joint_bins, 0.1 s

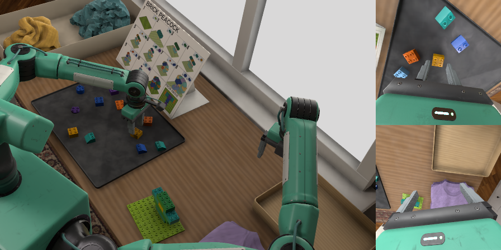R joints 105 57 -89 85 -83 104 -151, 623 -417 279, -1 0 -100, 0 -100 0, 110. L joints 84 29 -92 89 85 -85 -25, 632 112 52, 0 0 -100, -100 -8 0, 43. Torso joints 527. Camera -204 -578 1225, 60 34 -73, 58 -81 10

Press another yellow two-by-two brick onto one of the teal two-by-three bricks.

128 128 128 128 128 128 128 255 128 128 128 128 128 128 128 99 128
